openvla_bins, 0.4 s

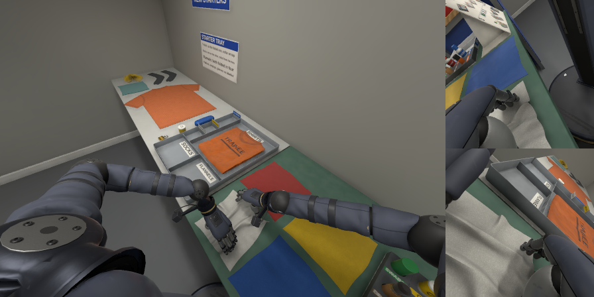R 108 262 699, -1 71 70, -66 -53 53, 96, tips 15 -12 123, 21 106 124, 4 106 125, -13 107 122, -28 104 102. L -22 344 615, 1 73 68, -66 -51 55, 96, tips 15 12 123, 21 -106 124, 4 -106 125, -13 -107 121, -28 -104 102. Base. Head 24 44. Camera 695, 0 -72 -69

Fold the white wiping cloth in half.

128 131 131 128 128 128 255 128 128 128 128 128 128 128 128 128 128 128 128 128 128 128 128 130 130 128 128 128 255 128 128 128 128 128 128 128 128 128 128 128 128 128 128 128 128 128 128 128 128
